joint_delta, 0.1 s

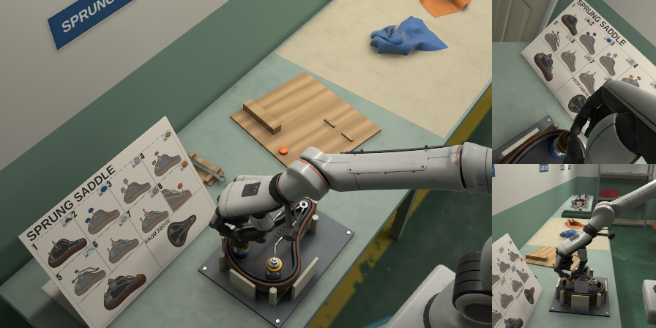R joints -24 -7 123 -1 30 -16, 522 245 118, 3 2 -100, 88 47 3, 0, tips 23 51 154, 27 80 157, 9 63 106, -14 58 94, -30 56 85. Torso joints 371. Base. Camera 9 748 1256, 44 -45 -77, -72 -70 -1

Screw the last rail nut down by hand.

R499500500499499502500t503498500i499501500m500500500r500500499l501500499 B500500500
